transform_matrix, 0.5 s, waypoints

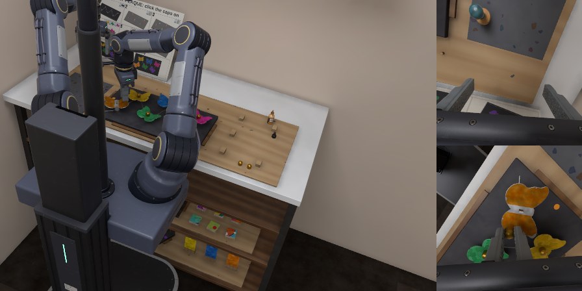R 382 149 950, -1 -1 -100, 72 70 -1, 15. L 578 402 982, 0 0 -100, -18 98 0, 108. Base. Camera -795 -530 1905, 74 18 -65, 34 -93 13
right matrix: -0.699 0.715 -0.012 0.382 0.715 0.699 -0.005 0.149 0.005 -0.012 -1.000 0.950; gripper: 0.015
left matrix: -0.984 -0.178 -0.001 0.578 -0.178 0.984 0.001 0.402 0.001 0.001 -1.000 0.982; gripper: 0.108
base: 0.000 0.000 0.000

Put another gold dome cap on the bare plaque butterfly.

right matrix: -0.709 0.705 -0.006 0.384 0.705 0.709 -0.001 0.183 0.004 -0.005 -1.000 0.934; gripper: 0.000
left matrix: -0.984 -0.178 -0.002 0.578 -0.178 0.984 0.002 0.402 0.001 0.003 -1.000 0.982
